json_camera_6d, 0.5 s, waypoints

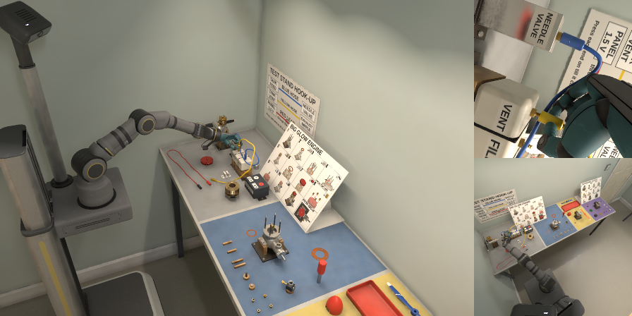R 17 -48 1819, 73 67 -12, 58 -52 62, 1, tips 13 29 89, 16 47 91, 6 38 52. Base. Camera 1108, 2 -82 -57
{"arm": {"position": [0.017, -0.048, 1.819], "rotation": [-0.357, 0.526, 0.772, 0.585, -0.518, 0.624], "gripper": 0.001, "thumb": [0.013, 0.029, 0.089], "index": [0.016, 0.047, 0.091], "middle": [0.006, 0.038, 0.052]}, "base": [0.000, 0.000, 0.000]}

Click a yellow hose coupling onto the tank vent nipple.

{"arm": {"position": [0.015, -0.033, 1.827], "rotation": [-0.345, 0.513, 0.786, 0.584, -0.539, 0.608], "gripper": 0.000, "thumb": [0.018, 0.053, 0.073], "index": [0.022, 0.024, 0.072], "middle": [0.006, 0.039, 0.052]}, "base": [0.000, 0.000, 0.000]}
